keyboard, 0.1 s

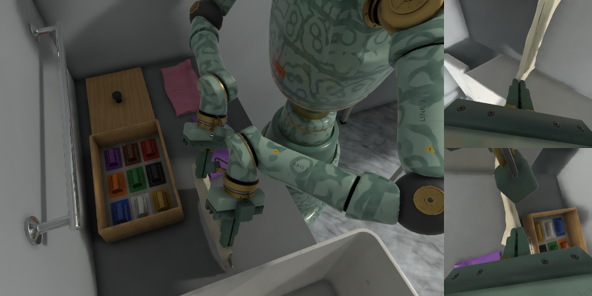R -54 650 402, -20 83 -53, -87 -40 -30, 2. L 7 648 233, -19 83 -53, 87 39 30, 3. Base. Camera 782, 0 81 59, 100 1 0

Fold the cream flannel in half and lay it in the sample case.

R> x2 L> x3
